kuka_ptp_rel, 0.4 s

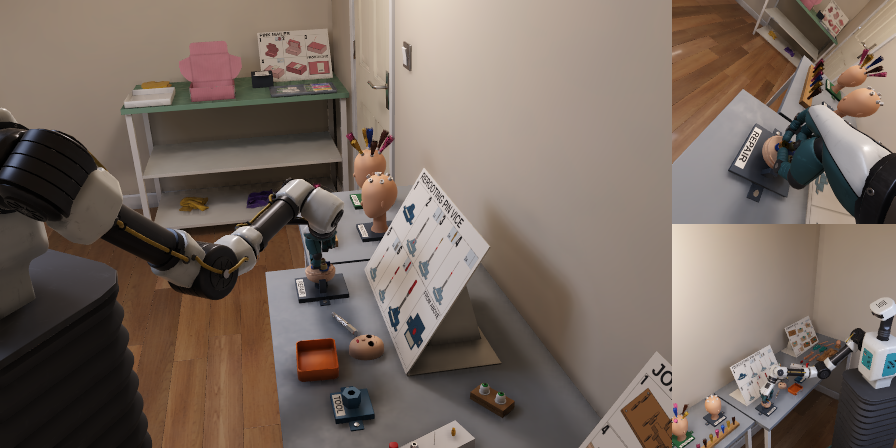R joints 37 8 64 32 -70 -41, 621 -229 70, 4 3 -100, 81 58 5, 2, tips 18 34 106, 18 58 107, 7 44 65, -10 41 57, -21 40 52. Torso joints 414. Base. Camera -492 -878 778, 80 42 -42, 45 -89 -4

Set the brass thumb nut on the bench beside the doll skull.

PTP_REL {A1 0.10, A2 0.19, A3 2.30, A4 -0.25, A5 -2.09, A6 1.25}
GRIP(0.0)
SET_thumb({thumb_x 0.5, thumb_y 1.0, thumb_z -0.2})
SET_middle({middle_x 0.0, middle_y 1.4, middle_z -2.6})
SET_ring({ring_x 0.5, ring_y 1.4, ring_z -0.7})
SET_little({little_x -0.5, little_y 0.9, little_z -0.8})
